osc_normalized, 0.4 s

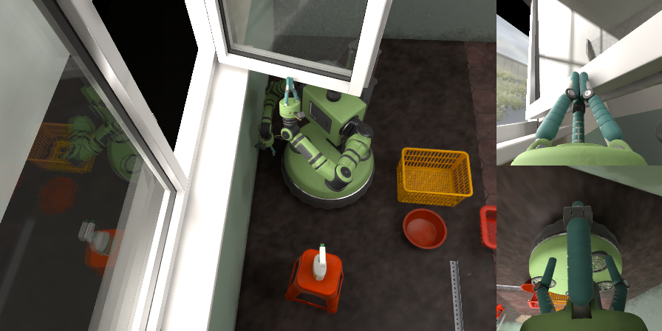R 308 -213 364, 0 0 -100, 0 -100 0, 102. L 312 -12 1199, -29 -37 88, -77 64 2, 2. Camera 955 741 2463, -21 -40 -89, -79 61 -9

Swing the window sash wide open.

[0.000, 0.000, 0.000, 0.000, 0.000, 0.000, -1.00, 0.042, 0.026, -0.006, -0.002, -0.006, -0.008, 1.00]
